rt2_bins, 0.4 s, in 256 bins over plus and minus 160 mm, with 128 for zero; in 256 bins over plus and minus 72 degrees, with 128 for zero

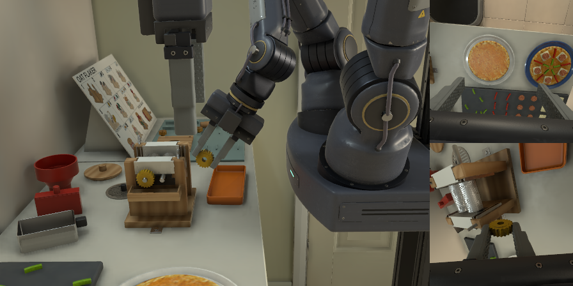R 351 110 985, 56 -1 -83, -82 14 -55, 32. L 338 451 1180, 0 0 -100, 0 100 0, 110. Base. Camera 288 909 1304, 5 -94 -34, -100 -4 -4

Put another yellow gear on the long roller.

0 168 176 112 120 120 137 189 128 128 128 128 128 128 0 128 128 128
